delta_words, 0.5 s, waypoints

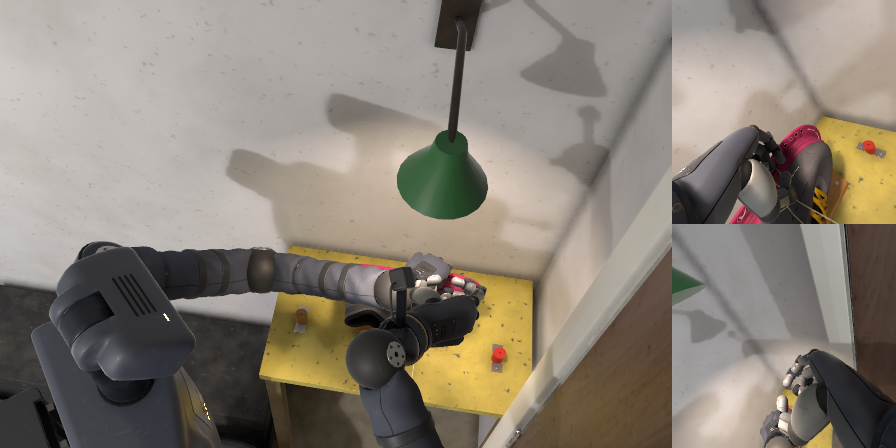R 170 887 492, 4 52 85, 99 6 -8, 5, tips 18 33 106, 18 62 108, 6 44 74, -10 40 66, -21 39 59. L 213 1244 660, 12 99 10, -60 15 -79, 5, tips 18 -33 106, 18 -61 108, 6 -44 74, -10 -40 66, -21 -39 60. Base. Camera 1487, 1 83 55, 100 -1 0

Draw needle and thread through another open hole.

R up 1t500500500i500500499m500500500r500500501l500500500 L right 4 down 35 away 4 tipaway 0 open 1t500500500i501500500m500500500r500500500l500500499 B500500500
